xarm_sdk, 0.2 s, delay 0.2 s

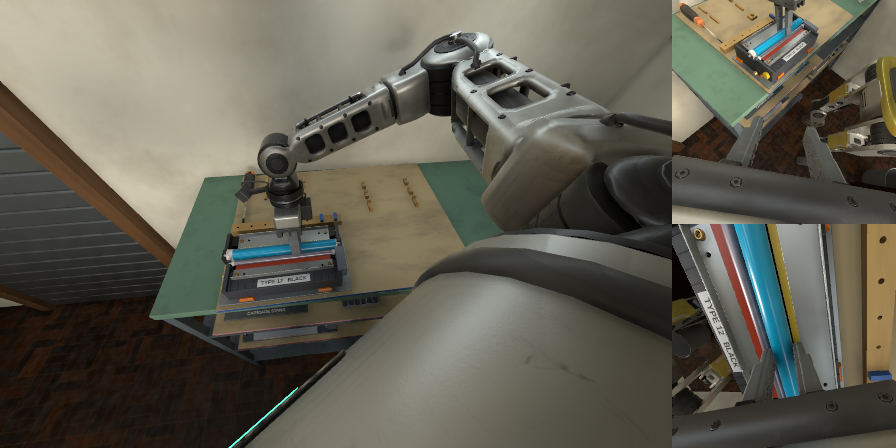R 380 -147 74, -18 10 -98, 85 -49 -20, 23. L 340 237 235, 0 -70 -71, -100 -1 0, 48. Base. Head -38 51. Camera 100 -46 500, 50 -38 -78, -61 -79 0
right.set_servo_cartesian([380.0, -147.1, 74.3, -168.2, 0.2, 59.8])
right.set_gripper_position(175)
left.set_servo_cartesian([339.8, 237.1, 234.6, 179.9, -44.6, -89.6])
left.set_gripper_position(369)
base.move(0.0, 0.0, 0.0)
head.move(-37.6, 51.2)

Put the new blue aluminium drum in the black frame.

right.set_servo_cartesian([380.1, -147.1, 74.0, -168.2, 0.2, 59.8])
right.set_gripper_position(291)
base.move(0.0, -0.1, 0.0)
